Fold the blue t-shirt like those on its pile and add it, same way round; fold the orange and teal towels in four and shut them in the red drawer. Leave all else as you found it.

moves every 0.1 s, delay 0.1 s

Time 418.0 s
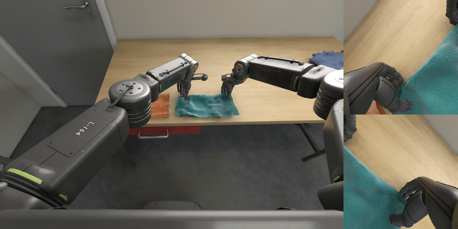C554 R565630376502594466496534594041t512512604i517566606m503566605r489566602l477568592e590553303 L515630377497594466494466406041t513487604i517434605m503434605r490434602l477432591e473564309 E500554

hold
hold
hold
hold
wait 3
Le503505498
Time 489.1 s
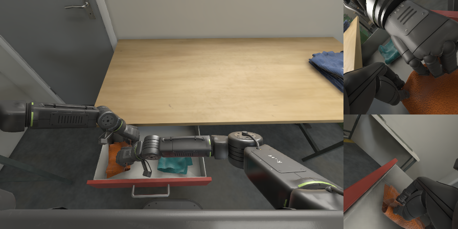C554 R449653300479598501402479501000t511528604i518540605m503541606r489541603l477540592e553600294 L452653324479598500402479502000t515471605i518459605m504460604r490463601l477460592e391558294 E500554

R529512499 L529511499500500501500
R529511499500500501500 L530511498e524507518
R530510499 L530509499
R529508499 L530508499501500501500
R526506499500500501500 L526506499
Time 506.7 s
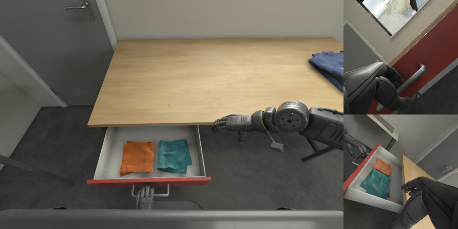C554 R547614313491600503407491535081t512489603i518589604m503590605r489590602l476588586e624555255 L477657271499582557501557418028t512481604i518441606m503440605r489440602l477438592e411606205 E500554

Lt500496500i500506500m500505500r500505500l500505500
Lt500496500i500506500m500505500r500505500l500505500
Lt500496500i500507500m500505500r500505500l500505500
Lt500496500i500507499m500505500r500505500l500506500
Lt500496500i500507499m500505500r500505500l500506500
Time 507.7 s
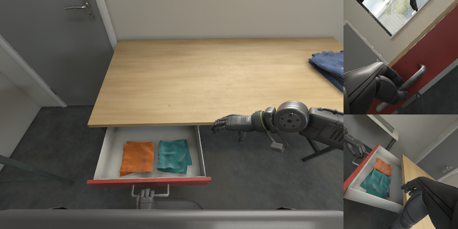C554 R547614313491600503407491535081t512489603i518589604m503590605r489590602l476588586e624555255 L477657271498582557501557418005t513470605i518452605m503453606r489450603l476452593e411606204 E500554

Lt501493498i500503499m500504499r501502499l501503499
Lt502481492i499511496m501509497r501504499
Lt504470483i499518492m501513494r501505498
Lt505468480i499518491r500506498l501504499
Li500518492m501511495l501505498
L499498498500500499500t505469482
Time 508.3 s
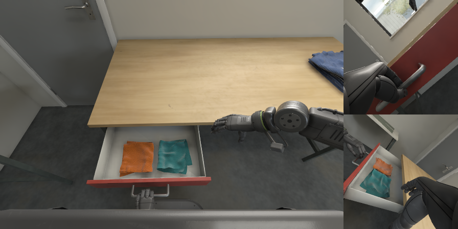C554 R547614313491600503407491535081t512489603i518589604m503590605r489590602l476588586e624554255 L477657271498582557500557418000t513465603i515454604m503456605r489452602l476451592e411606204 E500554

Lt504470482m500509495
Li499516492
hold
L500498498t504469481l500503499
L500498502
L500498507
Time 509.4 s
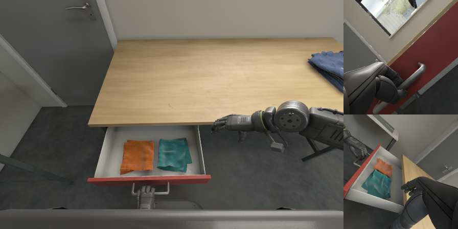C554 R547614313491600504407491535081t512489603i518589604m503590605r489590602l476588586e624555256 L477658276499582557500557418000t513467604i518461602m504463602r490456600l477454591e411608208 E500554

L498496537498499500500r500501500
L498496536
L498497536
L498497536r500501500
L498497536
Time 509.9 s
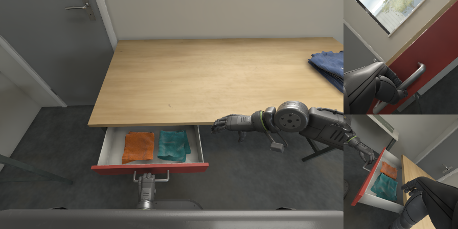C554 R547614313491600504407491535081t512489603i518589604m503590605r489590602l476588586e624555256 L477658288498583556501556417000t512467604i515461602m504463602r490458601l477454591e413611212 E500554

L498497536
L498497535r500501499
L498497536
L498497536r500501500
L498497536
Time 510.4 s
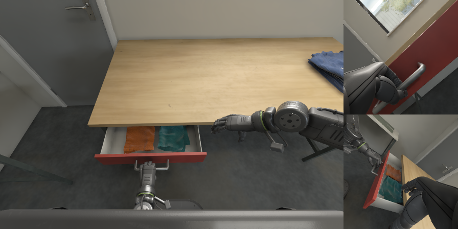C554 R547614313491600504407491535081t512489603i518589604m503590605r489590602l476588586e624555256 L477658300498583556501556417000t512467604i515460602m504463602r490459600l477454591e415614218 E500554

L498497536
L498497535r500501500
L498498535
L498498535
L498498536r500501500
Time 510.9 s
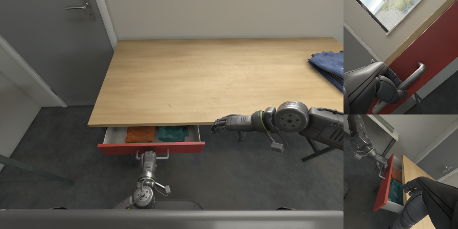C554 R547614313491600504407491535081t512489603i518589604m503590605r489590602l476588586e624555256 L477658312498583556501556417000t512467603i515460602m504463602r490460600l477454591e418617224 E500554

L498498536
L498498535
L498498531r500501500
L498497526
L498497518
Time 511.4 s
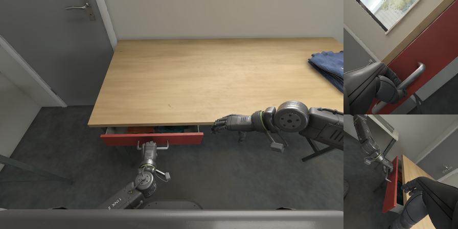C554 R547614313491600504407491535081t512489603i518589604m503590605r489590602l476588586e624555256 L476659323498583556501556417000t512466603i515460602m504463602r490461600l477454591e420619232 E500554

Lr500501500
L499497508
hold
Lr500501500
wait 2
L499497507
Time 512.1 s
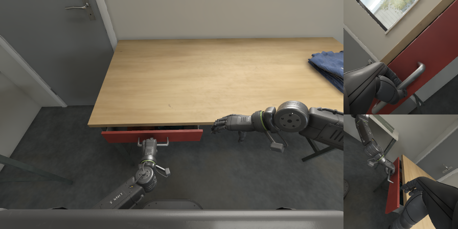C554 R547614313491600504407491535081t512489603i518589604m503590605r489590602l476588586e624555256 L476659326498583556501556417000t512467603i515460602m504463602r490463601l477455591e421620234 E500554

L498497509
L498497511
L498497512
L499497513
L499497513
L499498513
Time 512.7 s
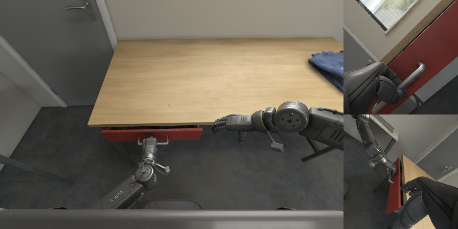C554 R547614313491600504407491535081t512489603i518589604m503590605r489590602l476588586e624555256 L476659328498583556501556417000t512467603i515460602m504463602r490463601l477455591e421620235 E500554

L498498513
L498497513
L499497514
L499497514
L499497514
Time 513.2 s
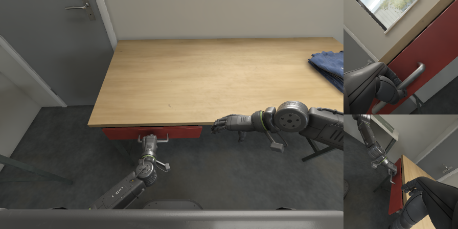C554 R547614313491600504407491535081t512489603i518589604m503590605r489590602l476588586e624555256 L476659331498583556501556417000t512467603i515460602m504463602r490463601l477455591e422620237 E500554

L498497513
L498497513
L498497513
L499498513
L499498513
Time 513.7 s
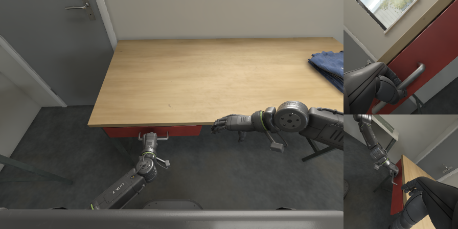C554 R547614313491600504407491535081t512489603i518589604m503590605r489590602l476588586e624555256 L476659334498583556501556417000t512466603i515460602m504463602r490463601l477455591e423621239 E500554

L499497513
L498497513
L498497513
L498497513
L499497513
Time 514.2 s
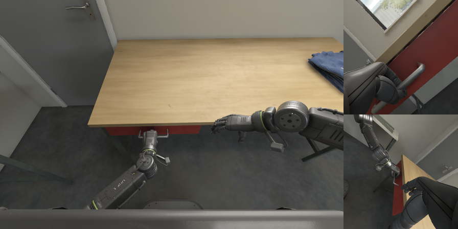C554 R547614313491600504407491535081t512489603i518589604m503590605r489590602l476588586e624555256 L476659337498583556501556417000t512467603i515460602m504463602r490463601l477455591e424621241 E500554

L499500500
hold
hold
Li502512494r500501500
hold
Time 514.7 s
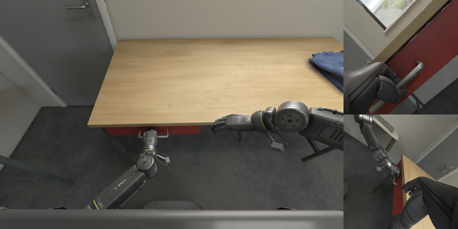C554 R547614313491600503407491535081t512489603i518589604m503590605r489590602l476588586e624554255 L476660337498583556501556417000t512464603i515458603m504462602r490463601l477455591e424621241 E500554

Lt505471482
Li502512493
L500495499t503479488i502508496m500499500r499495501l500497501
L500494498t501499497i503495500m499488502r499485502l500492501
L500493497t500516501i501484502m499484503r498479502l500487501
L500492497t500520502i501482503m499481503r500484501
L500494496t500519502r501492500l500492500
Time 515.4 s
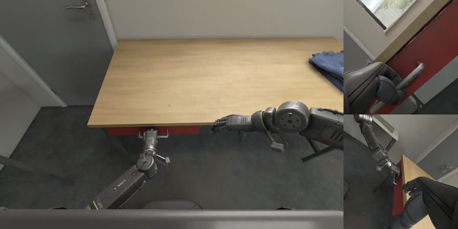C554 R547614313491600503407491535081t512489603i518589604m503590605r489590602l476588586e624554255 L476659337498583556501556417003t513468602i517452604m503452604r489451602l477447592e424621240 E500554

L499496497t500509501r501495500l500495500
L499496497t500501500i500499500m500495501
L499496497
L499496497t500498500m501496500
L499496497
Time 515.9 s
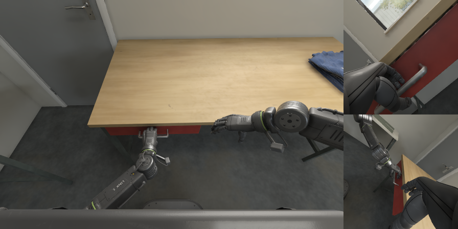C554 R547614313491600503407491535081t512489603i518589604m503590605r489590602l476588586e624554255 L476657336498583556501556417030t513483604i518439606m503441605r490441603l477439592e423621240 E500554

Lt500499500
L500498498t500498500i500501499
Lm500501500
hold
hold
L499495496
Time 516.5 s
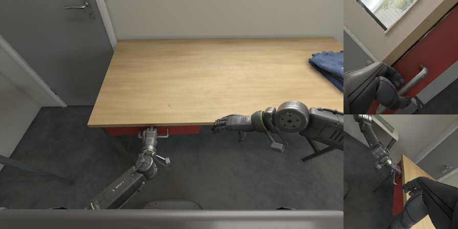C554 R547614313491600503407491535081t512489603i518589604m503590605r489590602l476588586e624554255 L476656335498583556501556417028t513481604i518441605m504440605r490440603l477438592e423621239 E500554

L499490492
L499483485501501499500
L499478481502501499500
L497475477
L496475477501501500500e485494486
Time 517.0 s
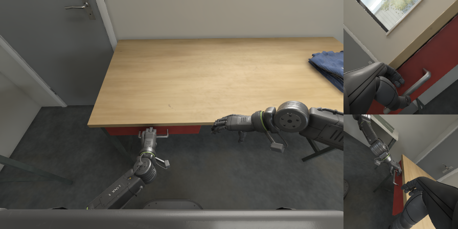C554 R547614313491600503407491535081t512489603i518589604m503590605r489590602l476588586e624554255 L476651331499583556501556417028t513481604i518440605m504440605r490440603l477438592e421620236 E500554

L497481483
hold
L499496496
hold
hold
hold
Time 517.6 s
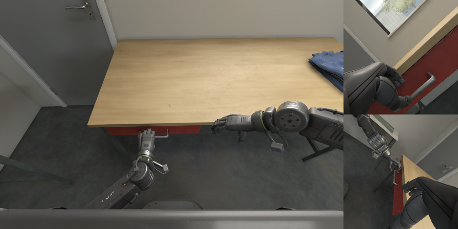C554 R547614313491600503407491535081t512489603i518589604m503590605r489590602l476588586e624554255 L475645326500582557500557418028t513481604i518440605m504440605r490440603l477438592e417618232 E500554

hold
L496492492499500500500t500504500i500496500m500497500r500496499l500496500
L493484484498501500500t500510500i500490500m500491500r500490500l500492500
L490479478t500515500i500486500m500486500r500485500l500486499
L487478475498502499500t500518500i500483500m500483500r500483500l500485497
L484480474497501499500t500517500i500483500m500482500r500485499l500485495
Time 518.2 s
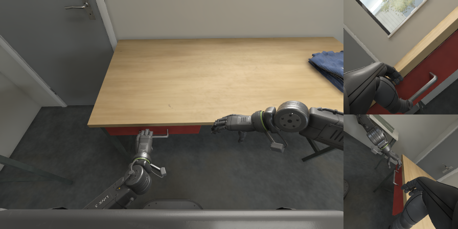C554 R547614313491600503407491535081t512489603i518589604m503590605r489590602l476588586e624554255 L473641321500583555499555417050t513492604i518429605m504429605r490428603l477427592e415617230 E500554

L481482475497501500500t500516499i500488500m500484500r500488500l500488495
L479485475496500500500l500492496
L477488477i500495499r500494500e472480487
L478491480497500500500i500497499r500496500
L481493485
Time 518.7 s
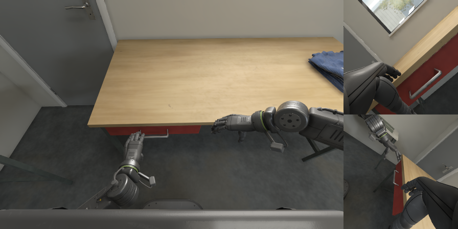C554 R547614313491600503407491535081t512489603i518589604m503590605r489590602l476588586e624555255 L466634312501586551499551414081t513510603i518412605m504411605r489412602l477413586e405611224 E500554

L488496490
hold
hold
hold
hold
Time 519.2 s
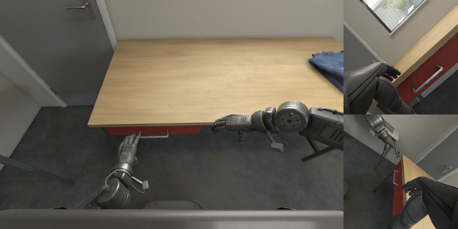C554 R547614313491600503407491535081t512489603i518589604m503590605r489590602l476588586e624555255 L462633309501586550499550414081t513511603i518411604m504410605r489410602l477413586e399606222 E500554

hold
hold
hold
hold
hold
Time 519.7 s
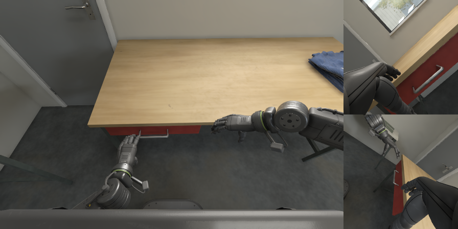C554 R547614313491600503407491535081t512489603i518589604m503590605r489590602l476588586e624555255 L462633309501586550499550414081t513511603i518411604m504410605r489410602l477413586e399606222 E500554

hold
hold
hold
hold
hold
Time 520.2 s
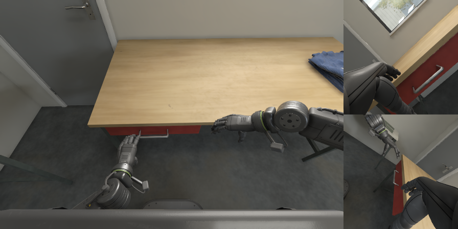C554 R547614313491600503407491535081t512489603i518589604m503590605r489590602l476588586e624555255 L462633309501586550499550414081t513511603i518411604m504410605r489410602l477413586e399606222 E500554

done
